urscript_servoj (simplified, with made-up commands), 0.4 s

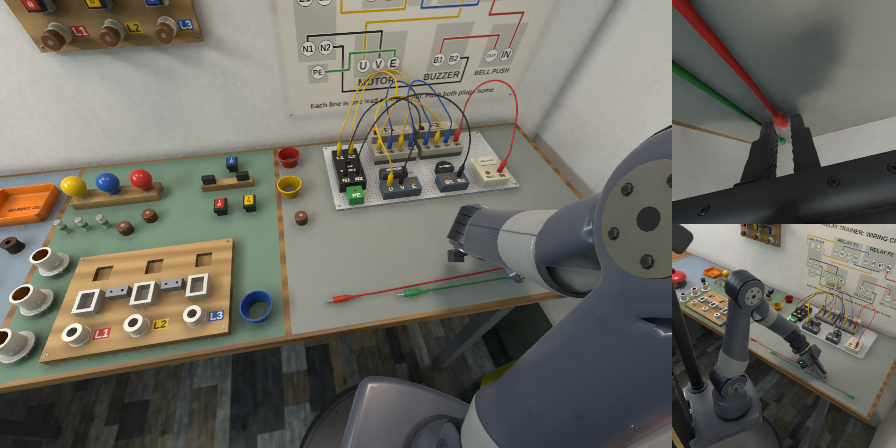R joints -13 21 118 -71 50 -55, 444 -74 19, 41 -65 -64, 85 53 0, 16. Torso joints 327. Base. Head 20 52. Camera 11 179 545, 58 21 -79, 34 -94 0
servoj([-0.2351, 0.3607, 2.0520, -1.2435, 0.8751, -0.9605])
rq_move(218)
set_torso([0.327])
set_base([0.000, 0.000, 0.0000])
set_head([0.3473, 0.9077])

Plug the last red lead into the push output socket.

servoj([-0.2321, 0.3737, 2.0504, -1.2505, 0.8750, -0.9464])
set_base([0.000, 0.000, -0.0002])
